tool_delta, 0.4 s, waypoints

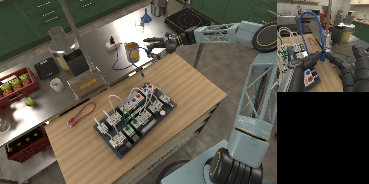R 24 765 808, -93 33 -15, -16 -1 99, 9, tips 0 -16 175, 30 97 176, 0 16 177, -30 95 176. Base. Camera 1087, -6 83 55, 100 7 0

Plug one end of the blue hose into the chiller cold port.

R490468562549523489491t500530483i500499500m500455471r500500500 B500500500
